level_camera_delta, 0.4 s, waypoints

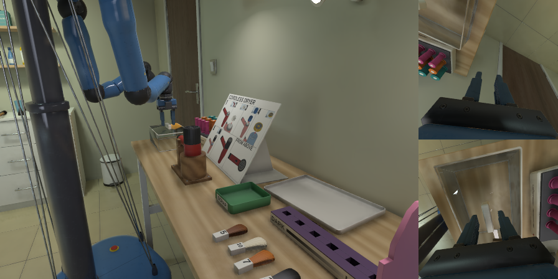R -223 263 1330, 0 100 1, 92 -1 39, 44. L -277 185 1541, 37 91 21, -61 7 79, 30. Base. Camera 377, -1 26 97, 100 3 0

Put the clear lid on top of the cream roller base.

R500511500500500500465 L500500500500500500500 B500500500
